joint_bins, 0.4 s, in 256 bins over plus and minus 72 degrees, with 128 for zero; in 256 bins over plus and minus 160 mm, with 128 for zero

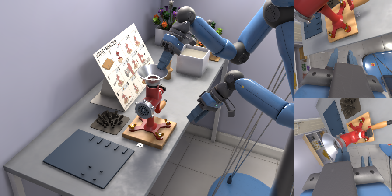R joints -38 25 108 23 -98 63, 471 195 286, 17 62 -76, -20 -74 -64, 4. L joints -26 -39 136 -31 -75 -1, 311 226 106, 55 29 -79, -33 -79 -52, 32. Torso joints 769. Base. Camera 45 1263 901, 35 -76 -55, -91 -42 1

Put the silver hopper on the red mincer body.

129 126 129 130 130 128 0 128 128 128 128 128 128 86 128 128 128 128
